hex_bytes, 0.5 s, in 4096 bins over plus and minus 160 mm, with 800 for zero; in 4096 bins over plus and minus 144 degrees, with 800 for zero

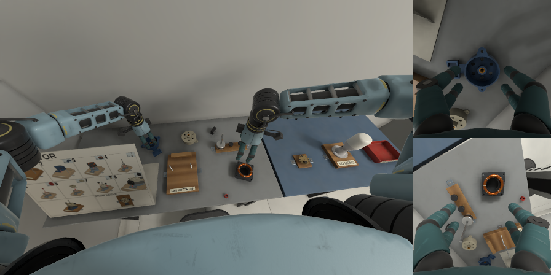R 152 478 262, -1 100 0, -28 0 -96, 89, tips 19 -53 131, 19 53 131, -19 53 131, -19 -53 131. L -299 596 375, 0 100 0, -58 0 82, 73, tips 19 45 131, 19 -44 131, -19 -44 131, -19 44 131. Base. Head -8 57. Camera 1453, 0 84 54, 100 0 0

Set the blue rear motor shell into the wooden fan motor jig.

8008008008008008003368008008008008008008008008008008008008097F99588018007F958E800800800800800800800800800800800800800800800800800
